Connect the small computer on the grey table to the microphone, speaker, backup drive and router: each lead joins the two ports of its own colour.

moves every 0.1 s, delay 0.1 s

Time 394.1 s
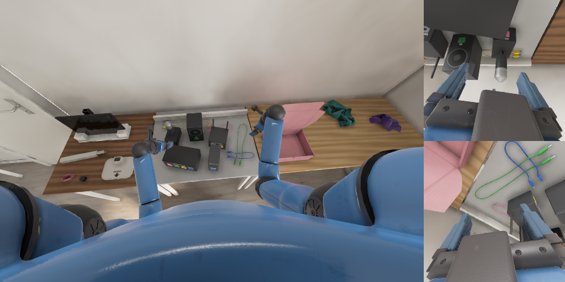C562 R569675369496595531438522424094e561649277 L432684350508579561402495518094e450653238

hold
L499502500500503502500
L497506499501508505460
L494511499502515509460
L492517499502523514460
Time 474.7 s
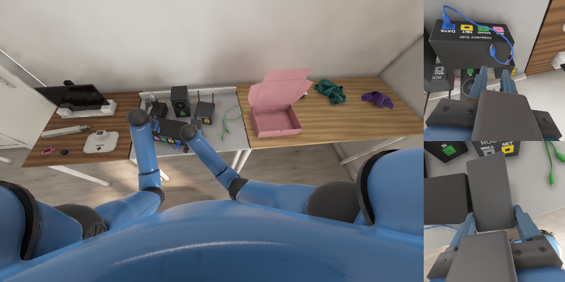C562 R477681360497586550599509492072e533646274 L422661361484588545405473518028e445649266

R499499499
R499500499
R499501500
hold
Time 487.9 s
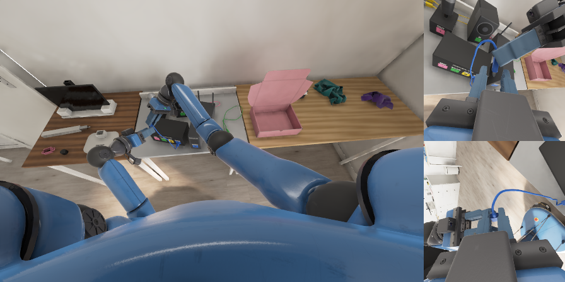C562 R429638348439568460540570559016e512614309 L430641342537548580589456485029e450653240

L497495493
R500500501501500500500 L494492488499500499500
R501500501503500500500 L491488483498499499500
R502502505508499500500 L489487486495498496500
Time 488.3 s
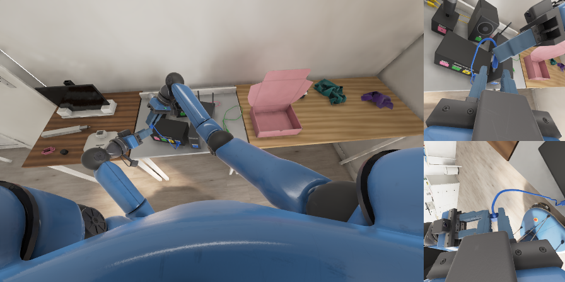C562 R429638349439569460540570559016e512614309 L428639338537548579588455486029e450653240

R504505510516497501500 L490489497490497491500
R504509516524496501500 L491491511485495487500
R503513520528496501500 L493492521482493483500
R504514521529495501500 L495493528480491480500
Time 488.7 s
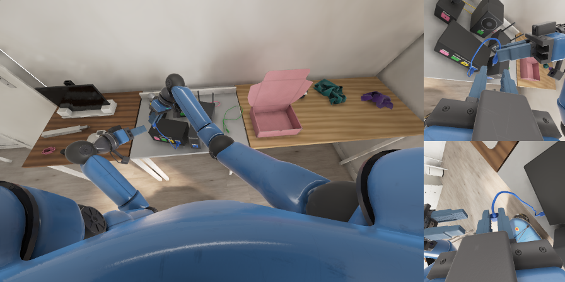C561 R431642356439577482535546581016e514620306 L424634341541556571578437504029e439652252

R506513519528495500500 L499494531479490479500
R510513514526496497500 L506499533479489480500
R515513508523496493500 L514506535479489483500
R521516501520494490500 L522512535481490487471
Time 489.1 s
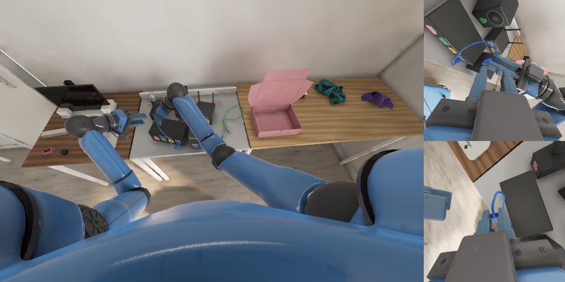C562 R434648362442581507530513594016e516626300 L425633353549563561556424534029e432648265

R526520493517491487500 L529517532486492493500
R530526485513487483500 L534519524
R532531478510483481500 L536517515501502503500
R531534473508480481500 L534516506506506506500
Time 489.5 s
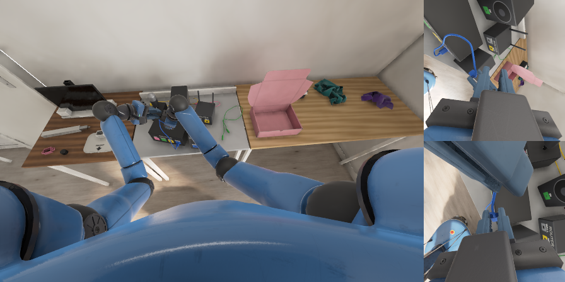C562 R446658358458589519512485598016e520634291 L438641366550568554546427551013e434645274

R529535472507477482500 L532515498508508507500
R525534474508475484500 L528515493506509505500
R521532478510474487500 L524517492502510501500
R517528484513474489500 L520520492497508498500
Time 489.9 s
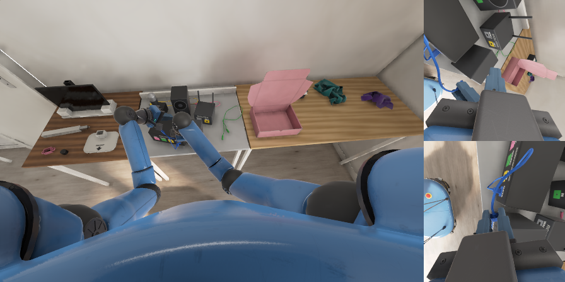C562 R459673346475595520472473592016e526642282 L452648366551568553557427538000e441648269

R512523489515474490500 L517521492491506495500
R510521492517475490500 L515521493486505493500
R509521494518476489500 L513521496484503493500
R510521495518478487500 L514519499483502494500
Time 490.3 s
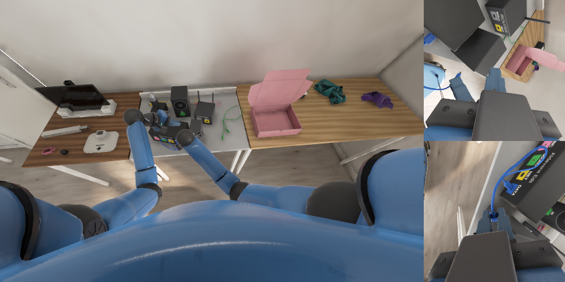C562 R464684342480592534435462565016e533648271 L459657363561570537555429544000e442648269

R510522496518480484500 L516516502482500495500
R511525496517482481500 L517513506483498497500
R513527497515484478500 L519511509485497500500
R514528498514486476500 L519509511486497501500
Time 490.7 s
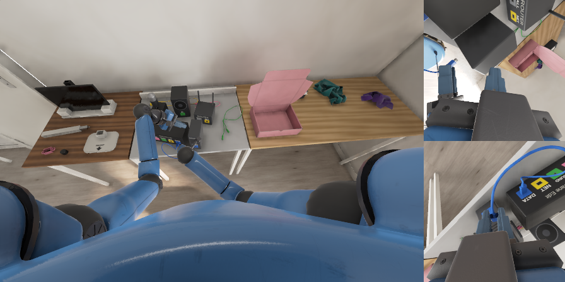C562 R469695340490585553410470532016e539651263 L466664365565573519550439562000e442645277

R514527499512487476500 L519508512487497501500
R512523500509490480500 L516507510489497501500
R508515501506493486500 L511506506492498501500
R504508501504496492500 L506503502496499500500
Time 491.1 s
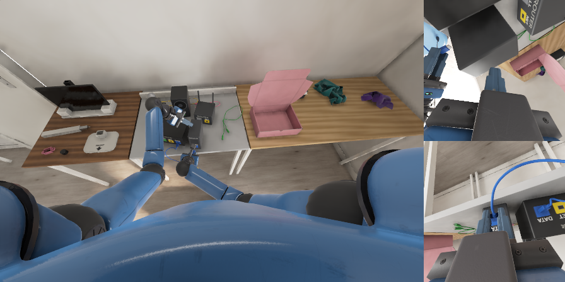C562 R475706340506575566401498512016e539651260 L474668369564577508548453574000e445640286

hold
hold
L500500500
hold
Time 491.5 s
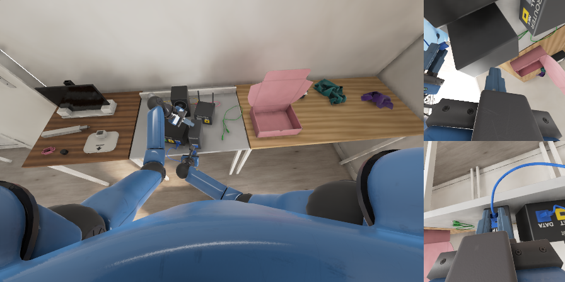C562 R475707340508573568400502509016e539651260 L475669370564577506547454575000e445639288

hold
hold
hold
hold
